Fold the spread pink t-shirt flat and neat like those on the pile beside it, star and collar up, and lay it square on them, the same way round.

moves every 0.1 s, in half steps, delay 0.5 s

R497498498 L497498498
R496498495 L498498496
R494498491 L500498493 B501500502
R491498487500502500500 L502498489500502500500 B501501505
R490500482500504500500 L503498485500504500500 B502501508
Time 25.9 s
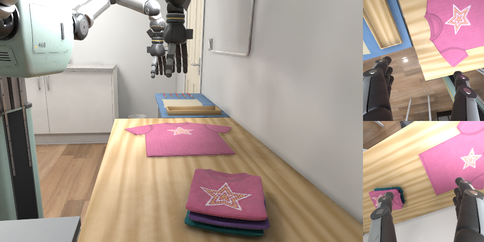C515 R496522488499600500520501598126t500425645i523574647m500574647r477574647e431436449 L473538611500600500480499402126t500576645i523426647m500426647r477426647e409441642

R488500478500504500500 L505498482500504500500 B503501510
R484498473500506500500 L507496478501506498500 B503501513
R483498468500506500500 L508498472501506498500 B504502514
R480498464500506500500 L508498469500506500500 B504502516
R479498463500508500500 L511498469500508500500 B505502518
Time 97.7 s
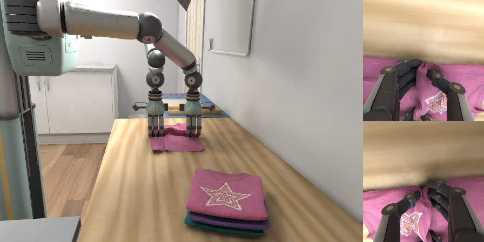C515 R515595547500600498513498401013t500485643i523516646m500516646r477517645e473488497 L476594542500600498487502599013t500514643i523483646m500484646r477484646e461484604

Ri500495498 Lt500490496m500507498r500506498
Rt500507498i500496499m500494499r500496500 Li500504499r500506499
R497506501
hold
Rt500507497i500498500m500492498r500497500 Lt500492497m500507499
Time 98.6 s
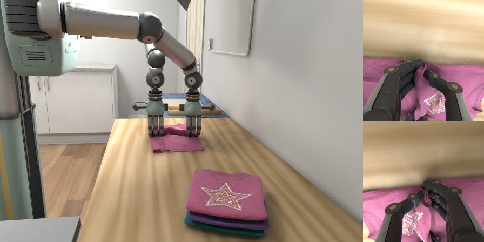C515 R515595547500600498513498401002t500494642i523507644m500514646r477510644e473488497 L476594542501600498487502599005t500508642i523491644m500485646r477489645e461484605

Ri500498499m500491498r500497499
R497506498t500508496i500498499r500496499
Ri500498499
hold
Rt500509496 Lm500508498
hold
Rm500490497
hold
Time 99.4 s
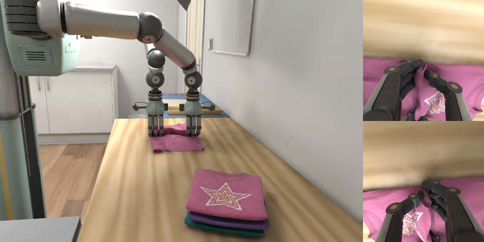C515 R515595547501600498513498401002t500494642i523505644m500514646r477509644e473488497 L476594542501600498487502599005t500508642i523491644m500485646r477489645e461484605

hold
R497504498 L496506502502500501500
R498496496506500502500 L497498501506500502500
R499484494511500502500 L497488498511500502500
R500476493511500502500i500498500 L499480494512500503500
R501472491513500501500r500497499 L498476492513500501500t500491496m500509498
R498470489515500503500 L498474489515500503500
R498470485515500503500t500509496m500489497 L498472485517500504500t500490496i500503500e508472443
R501470484518500502500 L499472483518500502500r500504498e505460429
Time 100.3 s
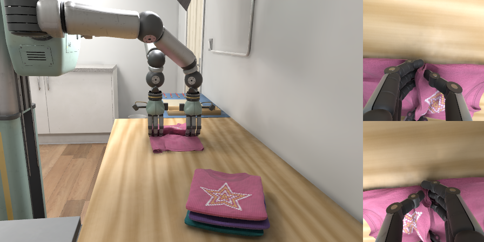C515 R515594547500600502513502401002t500495642i523505644m500514646r477508644e474486493 L476593542500600502487498599005t500508642i523491644m500485646r477490645e462483602

R502472482518500502500 L501472484518500502500e501458425
R501472484518500502500t500510495i500499500m500488496 L500472486518500502500t500489495i500503499m500509497r500505499e497462427
R500472486517500504500r500497500 L500472486516500501500i500503499m500510497e494470435
R501468484512500503500 L499468483513500501500e493476448
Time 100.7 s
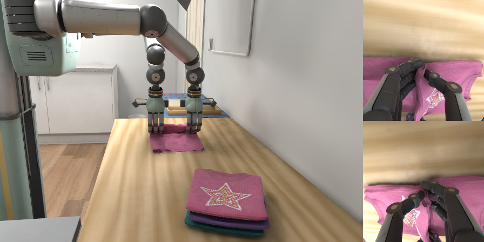C515 R516588545498599512513512402002t500495642i523503644m500514647r477507644e477482481 L476588540498599512488487598004t500508643i523492644m500486646r477491645e463479592

R499464483509500501500r500497499 L499464483509500501500i500503499r500505498e490470456
R499462483509500501500i500499500 L499462483508500503500i500503499e488464456
R499462483507500500500 L501462484508500503500e488472459
R501460484507500500500 L502460482507500500500e489480462
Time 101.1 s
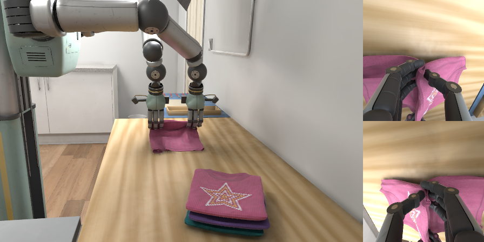C515 R516582542497597525512525404001t500495642i523502644m500514647r477507644e479480468 L476582537497597525488474596004t500508643i523493645m500485647r477491645e462470577

R501462484506500502500 L501462484507500500500t500488494e489482469
R500464486503500502500 L498464485e485474471
R499464487502500501500 L500464488e484466478
R498464489 L499464490e486470484
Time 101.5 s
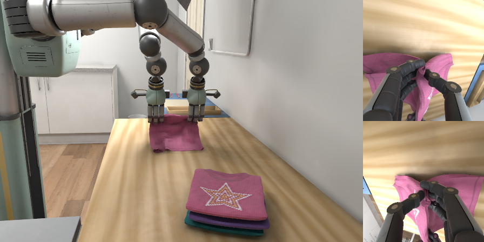C515 R517574538496595531512531406001t500495642i523502644m500514647r477506644e478477458 L477574533495595532488468594004t500508643i523494644m500486647r477492645e460463568

R499464490 L499466490e490480489
R499464490 L499466490e491484492
R499466490 L499464490e489482491
R499464490 L498464489e485474486
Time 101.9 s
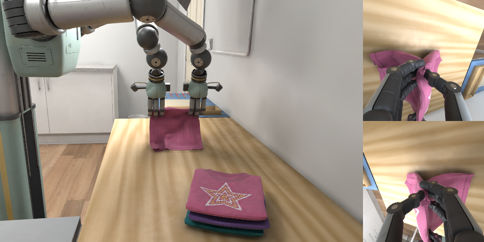C515 R517566534495594534512535407001t500495642i523501644m500514647r477506644e477473453 L477566530495594535488465593004t500508643i523494644m500486647r477492645e457457562

R498464489 L498464489e480468480
R498464489 L499466490e483476482
R499466490 L499466490e487482487
R500464488 L499464490
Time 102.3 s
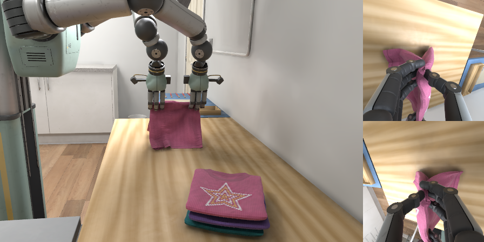C515 R518559532496594534512535407001t500495642i523501644m500514647r477506644e476469450 L478559527495594535489465593004t500508643i523494644m500486647r477492645e454452560

R499468490 L499468490
R499480494 L499480494
R497492501
hold
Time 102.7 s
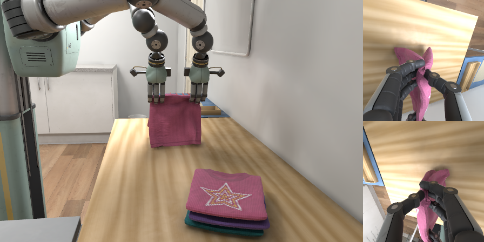C515 R518550529495594534512535407001t500495642i523501644m500514647r477506644e474464447 L478550524495594535489465593004t500508643i523494644m500486647r477492645e450445557

hold
hold
R497498501
L496498502
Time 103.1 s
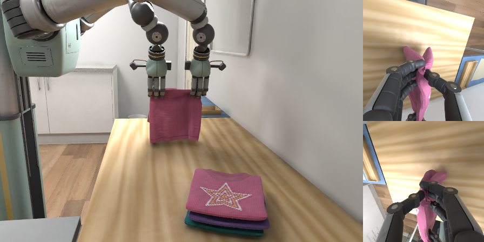C515 R518547528495594534512535407001t500495642i523501644m500514647r477506644e473462446 L478547523495594535489465593004t500508643i523494644m500486647r477492645e449443556

R498498503
R498498503
hold
hold
